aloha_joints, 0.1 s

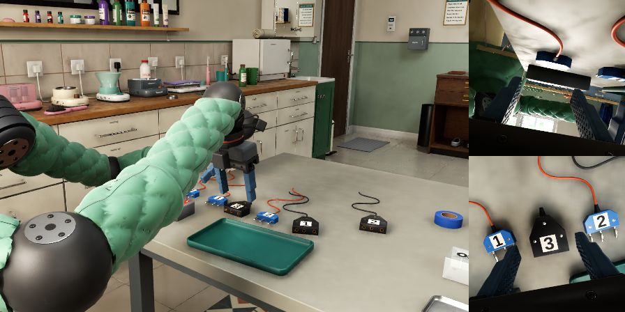R joints 83 -20 -77 83 -104 92 24, 512 515 50, 5 22 -97, 98 -22 0, 69. L joints -34 57 56 118 139 -111 108, 360 575 50, -16 -86 -48, 98 -19 0, 62. Torso joints 459. Camera 942 -304 378, -45 85 -26, 88 47 1
[-0.601, 0.988, 0.969, 2.066, 2.418, -1.937, 1.892, 0.57, 1.457, -0.356, -1.343, 1.456, -1.810, 1.611, 0.416, 0.63, 0.459]

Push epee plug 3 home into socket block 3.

[-0.705, 1.002, 0.974, 2.082, 2.399, -1.873, 1.811, 0.57, 1.435, -0.354, -1.367, 1.454, -1.825, 1.590, 0.403, 0.63, 0.460]
